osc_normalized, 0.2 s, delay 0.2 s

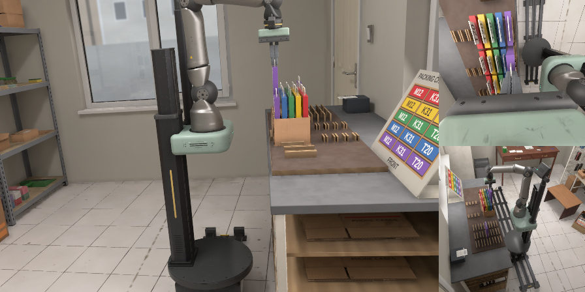R 344 -171 1169, 0 0 -100, -100 -1 0, 1. Base. Camera 317 -1680 1251, -13 96 -25, 99 12 -7

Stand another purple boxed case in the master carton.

[0.001, -0.002, -0.202, 0.000, 0.000, 0.000, 1.00, 0.000, 0.000, 0.000]
